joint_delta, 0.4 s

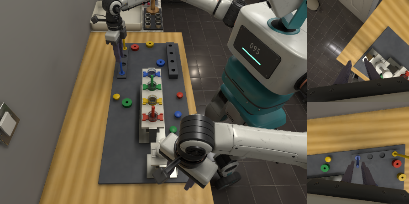R joints 105 48 -106 68 -79 89 -126, 555 -382 130, 0 0 -100, -57 -82 0, 28. L joints 120 36 -119 73 -64 88 59, 548 268 195, 0 0 -100, 47 -88 0, 50. Torso joints 392. Base. Camera 691 401 777, -23 -57 -79, -93 36 2

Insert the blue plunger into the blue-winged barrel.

R496501500502498495501472
